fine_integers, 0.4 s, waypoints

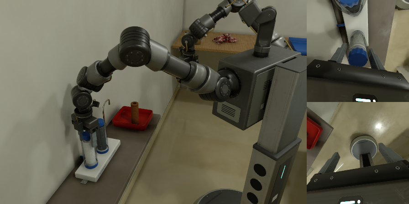R 457 15 234, 0 0 -100, 0 -100 0, 110. L 339 698 167, 0 -1 -100, -96 -27 0, 61. Base. Camera -529 1039 854, 68 -54 -49, -62 -79 0
45656,1514,23408,31407,2,-7,11000,33949,69826,16680,24955,-19009,71,6081,0,0,0

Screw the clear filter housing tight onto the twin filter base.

45664,1549,23402,31408,1,-10,11000,33977,69863,16716,30739,-6244,46,6923,0,-1,-2
